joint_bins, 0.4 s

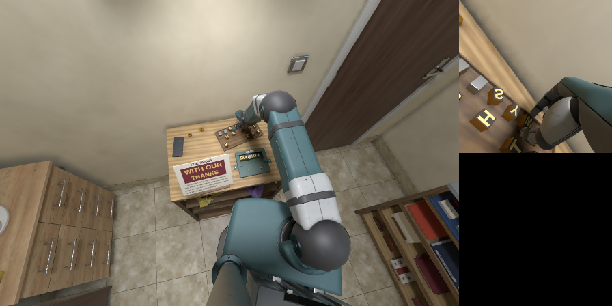R joints -25 77 76 -11 -11, 651 281 40, 9 -9 -99, 83 55 2, 13, tips 15 28 124, 15 67 125, 6 44 74. Torso joints 879. Base. Head 14 63. Camera 1 188 950, 44 11 -89, 24 -97 0

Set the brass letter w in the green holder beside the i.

128 133 123 128 128 37 128 128 128 128 128 128 128 128 128 128 128 128 128 128 128
